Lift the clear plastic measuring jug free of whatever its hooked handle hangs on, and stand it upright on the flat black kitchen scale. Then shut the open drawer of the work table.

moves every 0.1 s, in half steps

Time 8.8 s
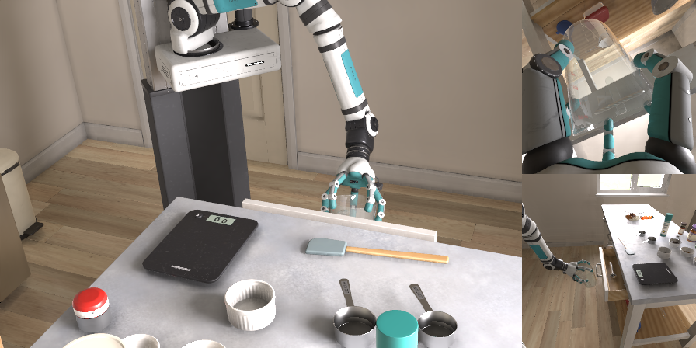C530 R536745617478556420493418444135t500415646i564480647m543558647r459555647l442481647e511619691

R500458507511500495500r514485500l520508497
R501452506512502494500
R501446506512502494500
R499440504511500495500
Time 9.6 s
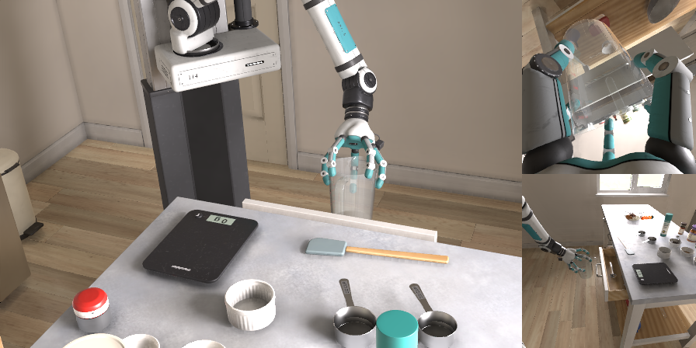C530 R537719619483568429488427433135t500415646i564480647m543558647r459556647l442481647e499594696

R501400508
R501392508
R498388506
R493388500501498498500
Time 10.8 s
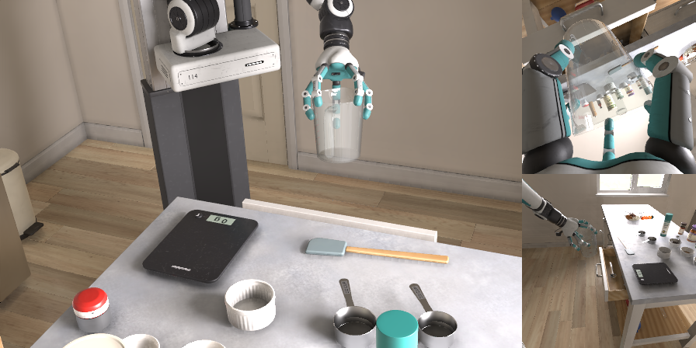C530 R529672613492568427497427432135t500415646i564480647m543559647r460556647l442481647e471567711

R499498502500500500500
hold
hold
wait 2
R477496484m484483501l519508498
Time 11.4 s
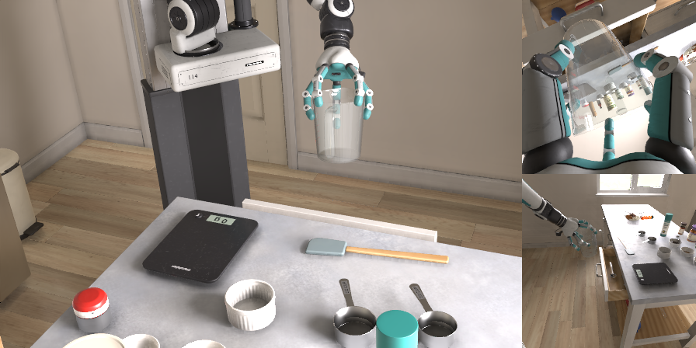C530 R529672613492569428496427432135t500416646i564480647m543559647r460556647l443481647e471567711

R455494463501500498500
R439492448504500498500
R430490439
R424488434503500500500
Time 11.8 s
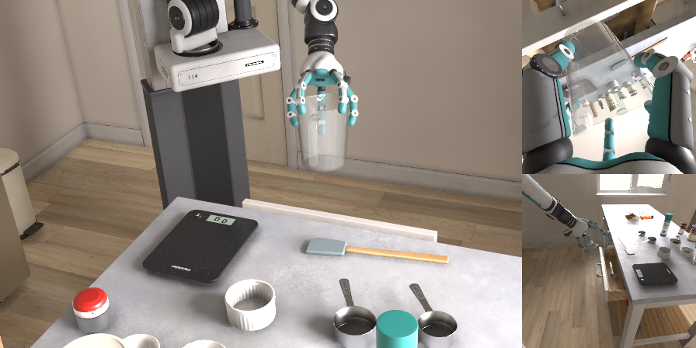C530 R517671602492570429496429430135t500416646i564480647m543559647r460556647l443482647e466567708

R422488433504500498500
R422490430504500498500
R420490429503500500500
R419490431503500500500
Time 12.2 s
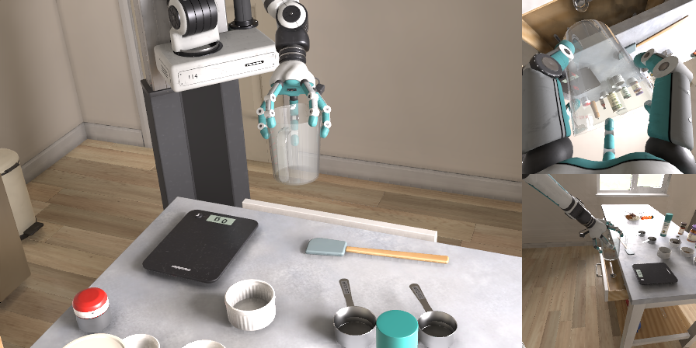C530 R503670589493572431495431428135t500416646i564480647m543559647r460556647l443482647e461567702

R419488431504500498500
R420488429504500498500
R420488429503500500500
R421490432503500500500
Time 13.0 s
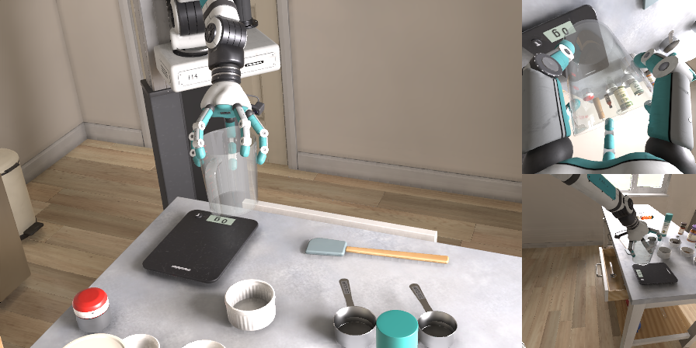C530 R468667558495577436494436424135t500416646i564480647m543559647r460556647l443482647e450574686

R430510439503500500500
R442524450503500500500
R456532465503500500500
R473532479t501518503i477507498m484484500r516485500
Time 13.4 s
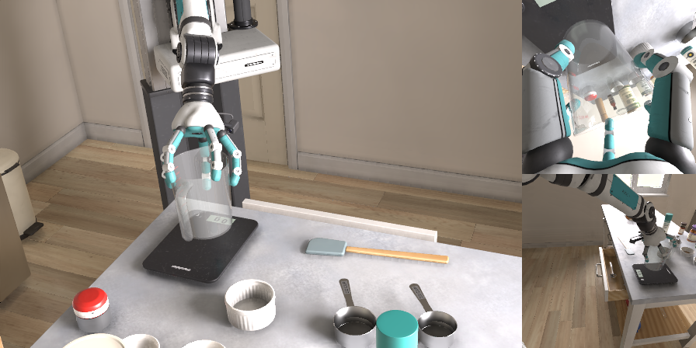C530 R455671545495579438493438422135t500416646i564480647m543559647r460556647l443482647e446582676

R485526490
R494514498
hold
hold
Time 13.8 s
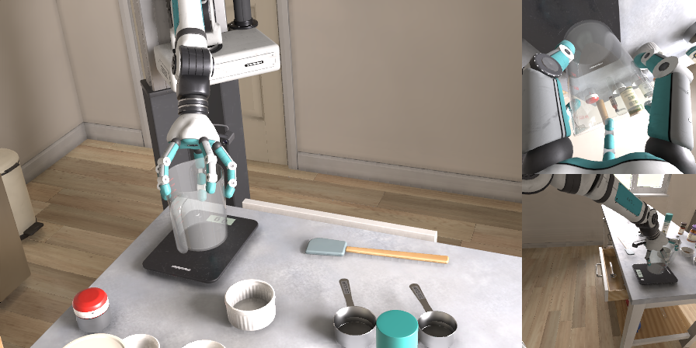C530 R452676543495579439493438422135t500416646i564480647m543559646r460557647l443482647e446584674

hold
R499498502
R499500502
R499504502t501517503r517485500
R499506502
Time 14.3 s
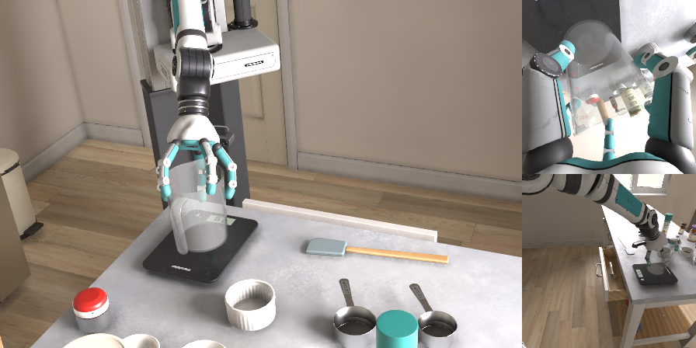C530 R452677543495579439493438421135t500416646i564480647m543559646r460557647l443482647e446584674

R499506502
R499506502
R498506503t501517503m483484501
R499506504t501517503
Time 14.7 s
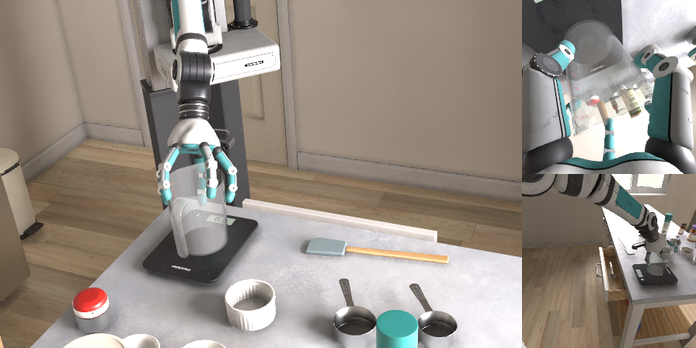C530 R452679543495579439493438422135t500416646i564480647m543560646r460557647l443482647e446585673

R500506503t501517503l518507497
R499508502t501517503r517485500
R499506502t501517503
R498504503t501517503
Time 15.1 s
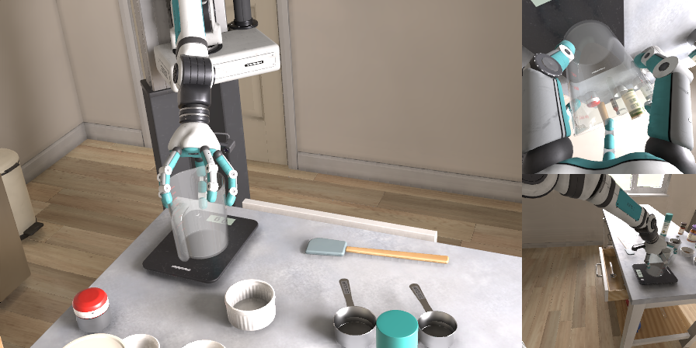C530 R452681543495579439493438422135t500416647i564480647m543560646r460557647l443482647e446585672

Rt501517503
Rt501517503
R499498502t502517503
Rt502517503
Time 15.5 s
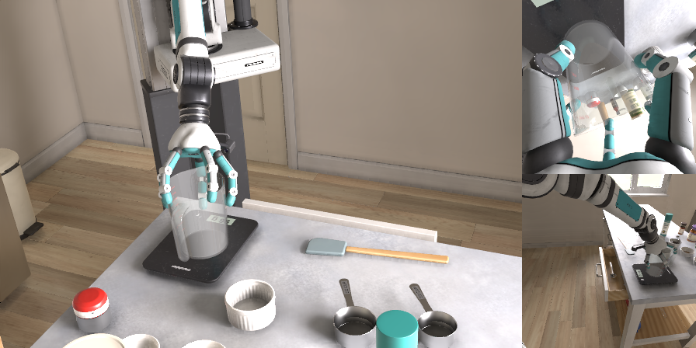C530 R452681543495579438493438422135t500416647i564481647m543560646r460557647l443482647e446585672

Rt501508502i488503500m492492501r509492500l509504499
Rt500501500i500500501m500500501r500500501l500500501
Rt500499500i501500500m500501500r500500501l499500500
Rr500500501
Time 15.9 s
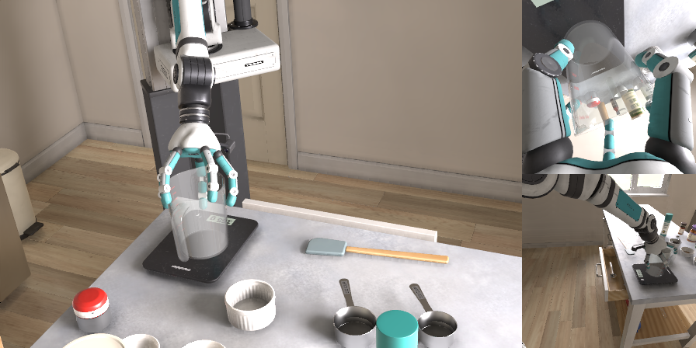C530 R452681543495579438493438422140t500415646i566480647m545562646r459558647l441482647e446585672

Rt500499500i500499500m499500500r501500500
Rt500499500i501500500m500501500r500501500l499500500
Rt500496499i505498500m502504500r497504499l495498500
R499498502t500498500i511496500m505506500r494507500l488496500
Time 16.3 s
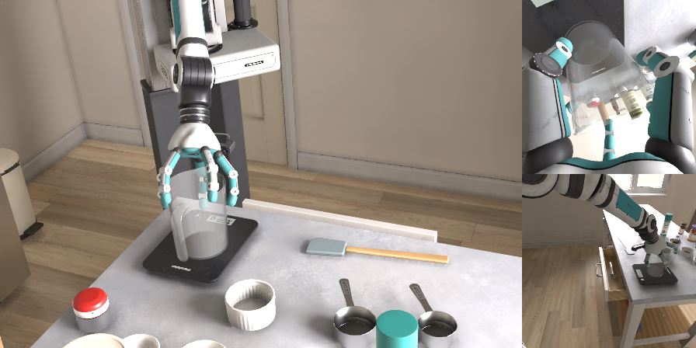C530 R452681543495579439493438422145t500412646i569479647m546564646r457561647l438481647e446586672

Rt500498500i512495499m506507500r493508499l483494499
Rt500497500i512495499m506508500r493509499l481493499
Rt500498501i510496500r494508500l485494500
hold
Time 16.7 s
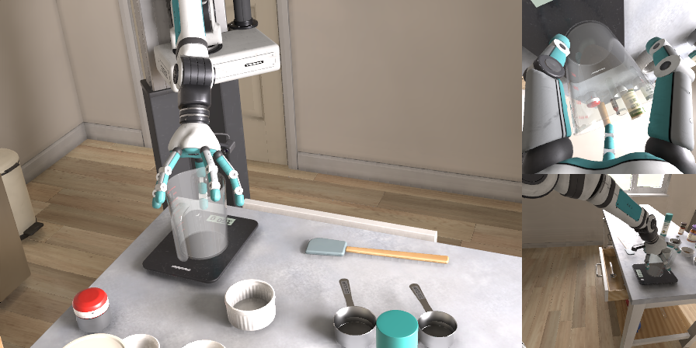C530 R452681543495579439493438422158t500409646i585473646m553573646r448572646l416473647e446586672

Rl497499500
Rt500501500
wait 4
R500498503
hold
hold
hold
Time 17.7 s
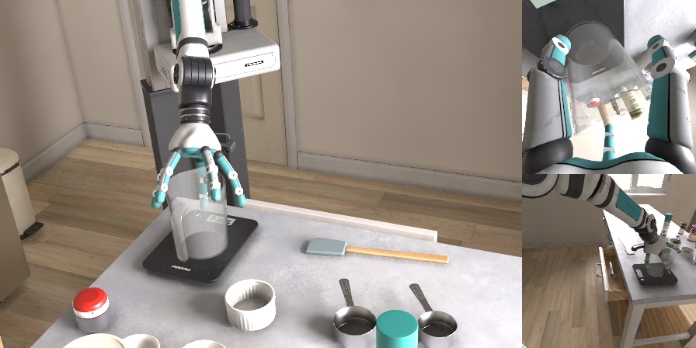C530 R452681543495579439493438422158t500410646i586472647m553573646r447573647l414472647e446585672

R500482514
R499464529
R500446542
R503440548
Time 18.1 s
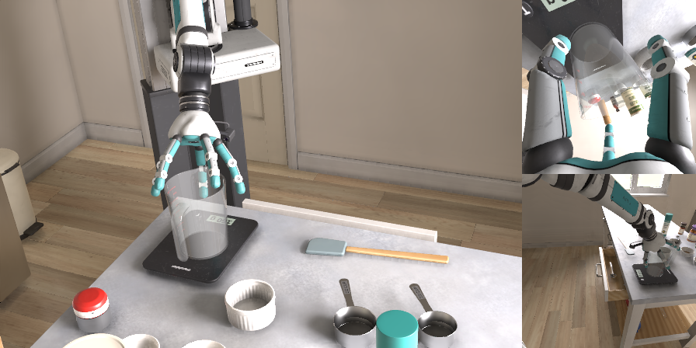C530 R452675548495579438493438422158t500410646i586472647m553573646r447573647l414472647e446580678

R509440557502500501500
R515450566502498504500
R528482576501494508500
R537516582502490514500
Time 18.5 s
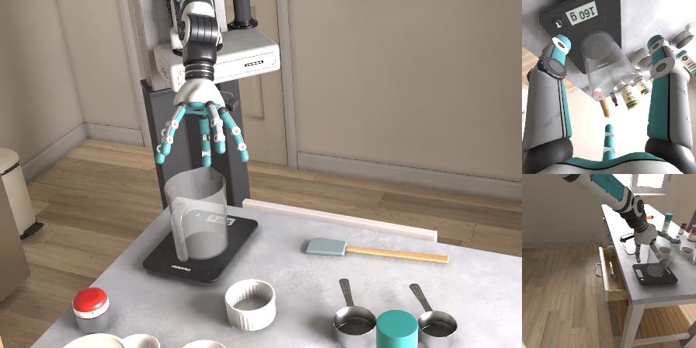C530 R456666562494579439497438421158t500410646i586472647m553573646r447573647l414472647e446570691

R546542581503488517500
R548556578503486520500
R549562576503486520500
R549560576502486518500
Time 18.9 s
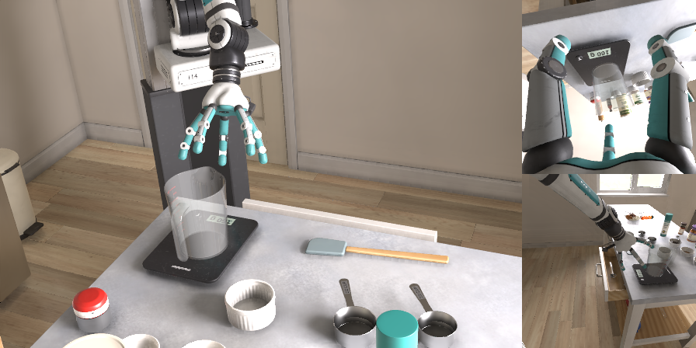C530 R466677579489579439514441421158t500410646i586472647m553573646r447573647l414472647e451568697

R548560578502486518500
R548560578502488518500
R546560577502488518500
R548560575502486518500
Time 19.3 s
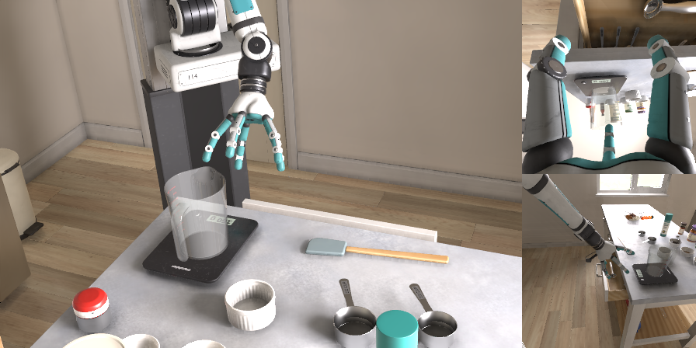C530 R477690596484577439530445422158t500410646i586472647m553573646r447573647l414472647e458568698

R548562575502486518500
R546562577502488518500
R546560577502488518500
R546560577502486518500
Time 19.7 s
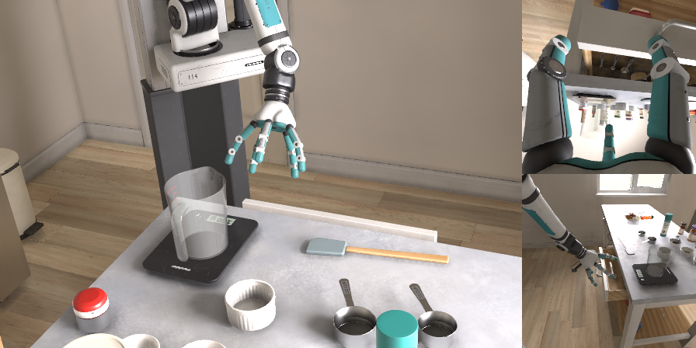C530 R488704612479575438545451425158t500410646i586472647m553573646r448573647l414472647e468572697

R548564575503486520500
R544568570503486520500
R537580558503484520500
R529590545502484521500
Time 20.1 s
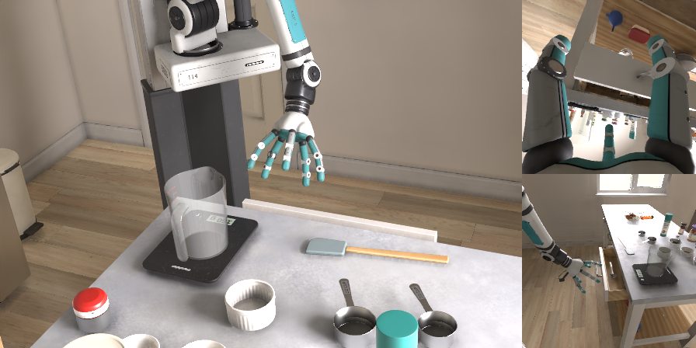C530 R498719627475573437560460430158t500410646i586472647m553573646r448573647l414472647e483581695

R517598524502484521500
R505602506502484521500
R496594492502486518500
R490580486501490513500
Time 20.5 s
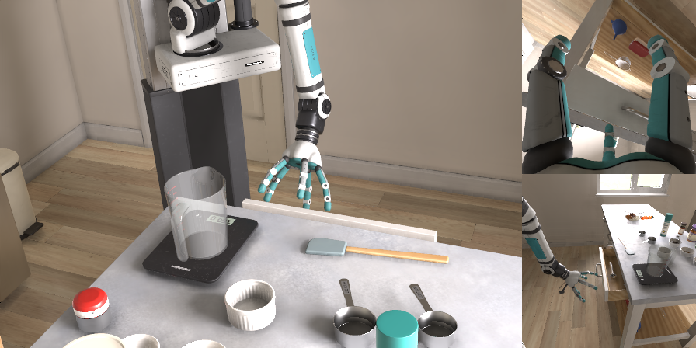C530 R500741629470569435573472437158t500410646i586472647m553573646r448573647l414472647e497599688

R490564486500492510500
R491548489501492508500
R495524494
hold
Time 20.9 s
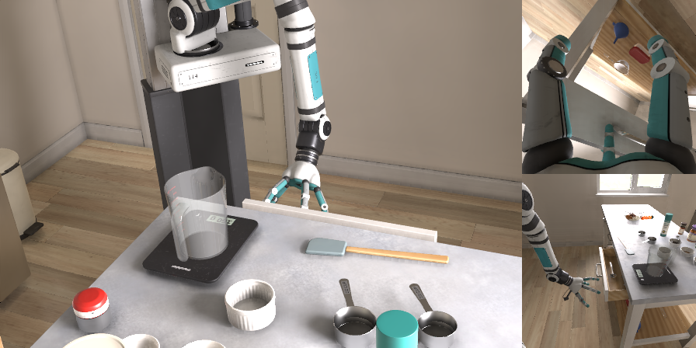C530 R499752626469568434577478441158t500410646i586472647m553573646r448573647l414472647e500610683

hold
R499498502
R498498499
R494498488
R488498479
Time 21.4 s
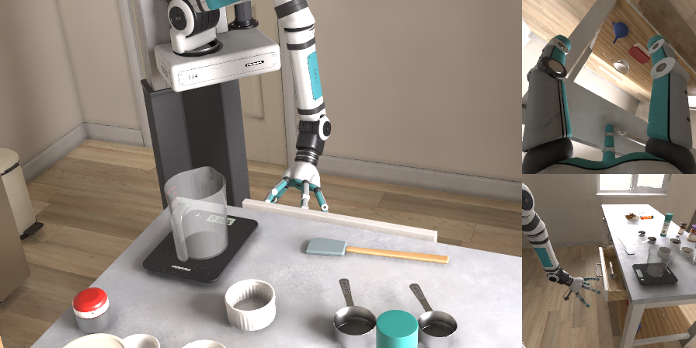C530 R498752625469568434577477441158t500410646i586472647m553573646r448573647l414472647e500610682

R486498475
R485498472
R481498467499500502500
R478500458497500500500
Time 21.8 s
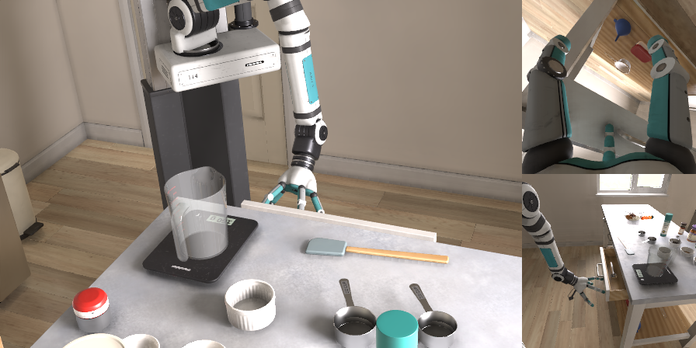C530 R495752619469568434578478441158t500410646i586472647m553573646r448573647l414472647e497611679

R474500447497500500500r499500499
R470500442497500500500r498500499
R468500438497502500500
R468500438497502500500r498499500
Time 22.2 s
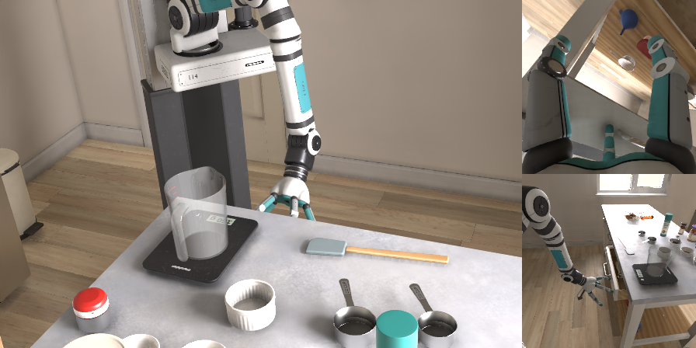C530 R490752606468566432578477441158t500410646i586472647m553573646r448574646l414472647e491613672

R469498439497500500500
R473498444497500500500
R476498454497500500500
R480498462
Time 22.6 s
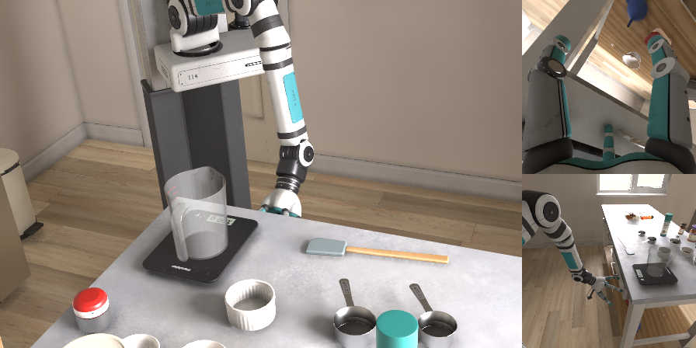C530 R484752594468565431578477442158t500410646i586472647m553573646r447572647l414472647e485616667

R487500474
R490500483r500501500
hold
R497496498
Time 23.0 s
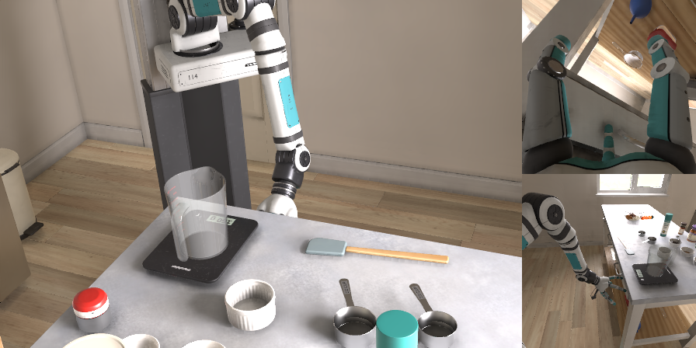C530 R482753590468565431578476442158t500410646i586472647m553573646r446573647l414472647e483617665

hold
hold
hold
hold
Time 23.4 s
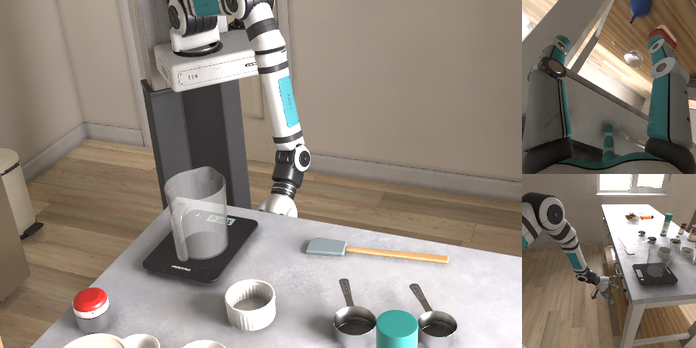C530 R482753590468565431578476442158t500410646i586472647m553573646r447573647l414472647e483617665

R497498498
R496498495
R495498494
R493498493
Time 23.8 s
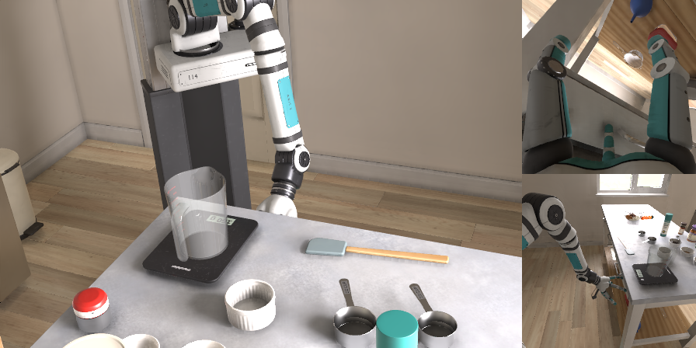C530 R482752589468565431578476442158t500410647i586472647m553573646r447573647l414472647e482617665

R493498493
R493500493
R495500494
R496498492r500499500
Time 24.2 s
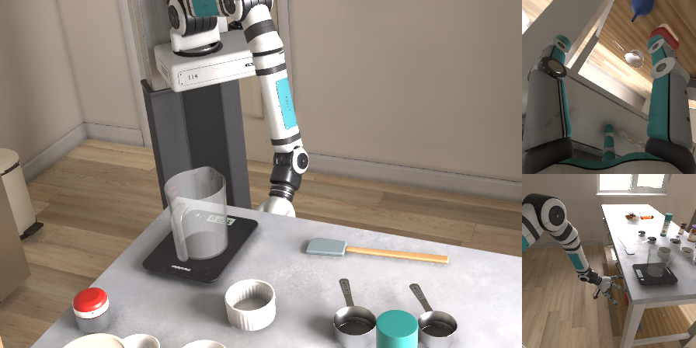C530 R480753587468565431578476442158t500410646i586472647m553573646r447573647l414472647e481618664

R496498492
R492498490
R497498500500500500500
R499500502r498501499
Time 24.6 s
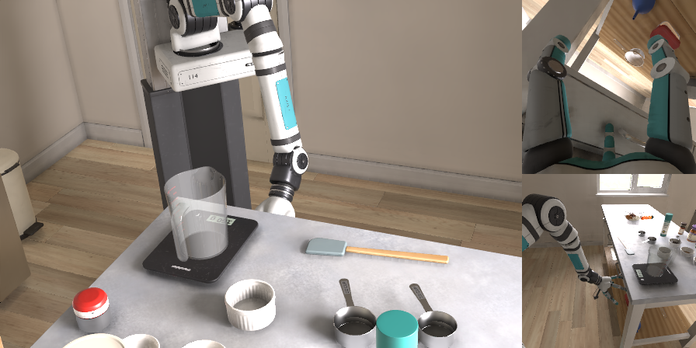C530 R480752587468563430578476443158t500410646i586472647m553573646r448572647l415472647e481618664

hold
hold
R497498500
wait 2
R504492512501502498500
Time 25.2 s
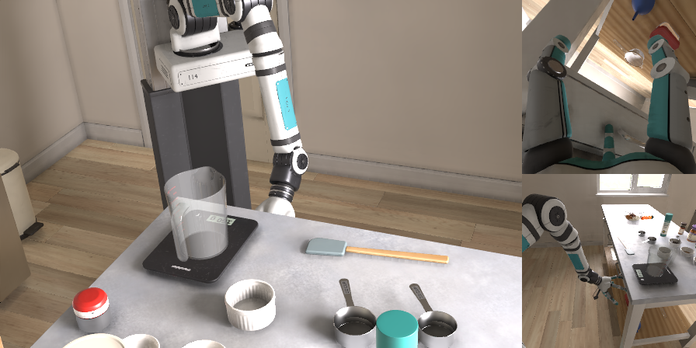C530 R480753587468564430578476443158t500410647i586472647m553573646r448573646l415472647e481618664

R513486531504502498500r499501500
R522478552
R527474566504500498500
R531470571507502497500r501499500
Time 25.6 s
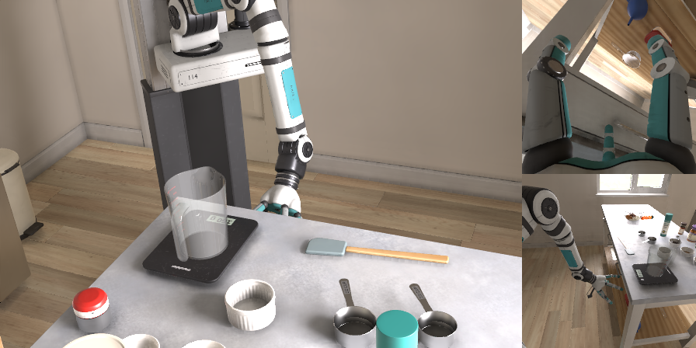C530 R485749597468566432578476441158t500410647i586472647m553573646r446574646l415472647e485612669

R531470571507502497500
R529472567
R525476559504500498500
R519482545
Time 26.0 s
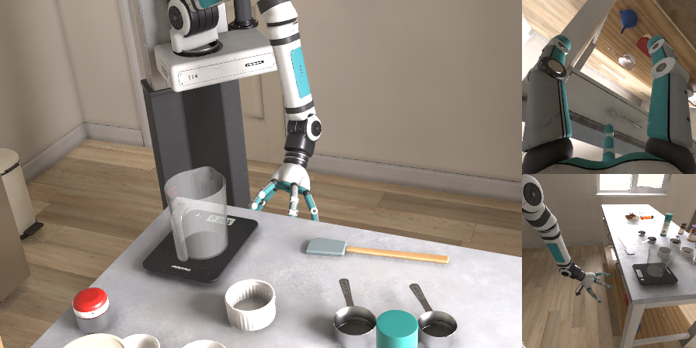C530 R491744609469568434577477440158t500410646i586472647m553573646r447572646l415472647e490603677

R513486534503502500500
R508490520
R503494510501500498500
hold
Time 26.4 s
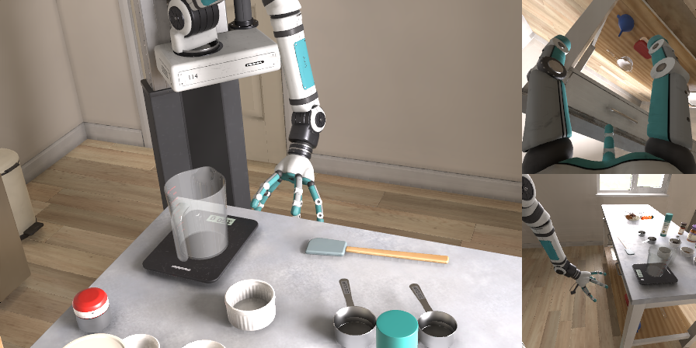C530 R494741616469570435576478439158t500410646i586472647m553573646r447572646l415472647e491601681

hold
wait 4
R497500500
hold
R497498500
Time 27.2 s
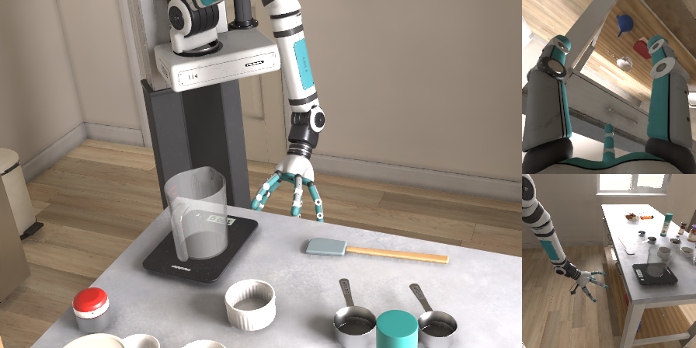C530 R494741616469570435576478439158t500410646i586472647m553573646r447572646l415472647e491601680

hold
hold
R497498500
hold
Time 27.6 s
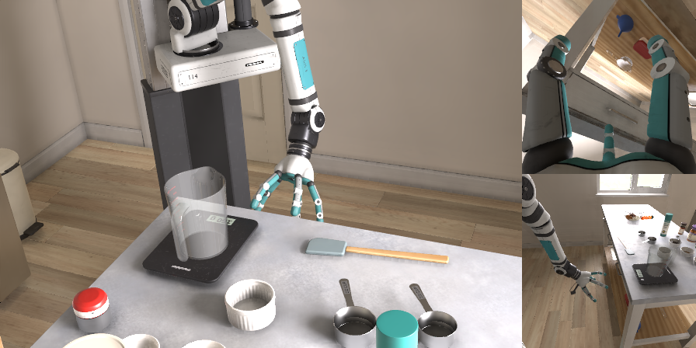C530 R494741616469570435576478439158t500410646i586472647m553573646r447572646l415472647e491601680

hold
hold
hold
hold
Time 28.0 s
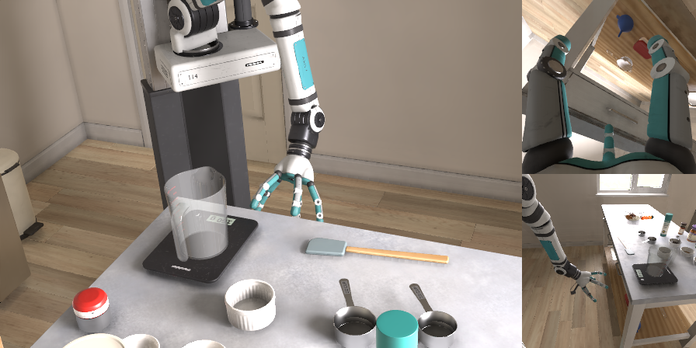C530 R494741616469570435576478439158t500410646i586472647m553573646r447572646l415472647e491601680

done
